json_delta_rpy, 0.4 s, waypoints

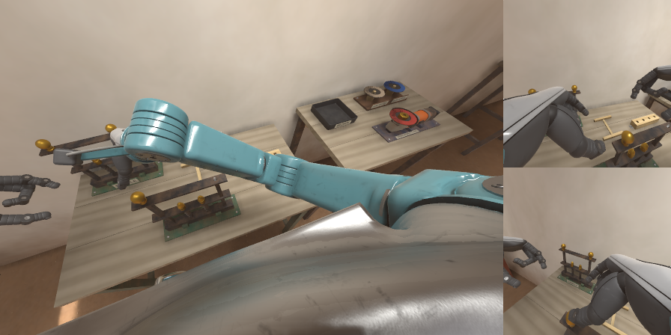R 380 176 416, -8 59 -80, 99 13 0, 39, tips 15 10 124, 15 84 126, 7 43 74. L 375 331 397, 0 -71 -71, -100 0 0, 37, tips 15 -11 124, 15 -83 126, 6 -44 74. Base. Head -21 57. Camera 99 -24 727, 51 -19 -84, -35 -94 0

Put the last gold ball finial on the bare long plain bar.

{"right": {"position": {"x": 19.8, "y": -130.5, "z": -63.0}, "rotation": {"roll": -6.5, "pitch": 0.8, "yaw": -6.6}, "thumb": {"thumb_x": -0.2, "thumb_y": 0.1, "thumb_z": 0.0}, "index": {"index_x": 0.0, "index_y": 0.2, "index_z": 0.0}, "middle": {"middle_x": 0.0, "middle_y": 0.0, "middle_z": -0.7}}, "left": {"position": {"x": 0.4, "y": -35.4, "z": -72.6}, "rotation": {"roll": 0.1, "pitch": 0.9, "yaw": -0.4}, "thumb": {"thumb_x": -0.7, "thumb_y": -0.1, "thumb_z": 0.0}, "index": {"index_x": 0.1, "index_y": 0.1, "index_z": -0.4}, "middle": {"middle_x": 0.0, "middle_y": 0.3, "middle_z": -0.3}}, "base": {"forward": -0.1, "left": 0.1, "turn_left": 0.0}, "head": {"pan": 0.1, "tilt": 0.0}}
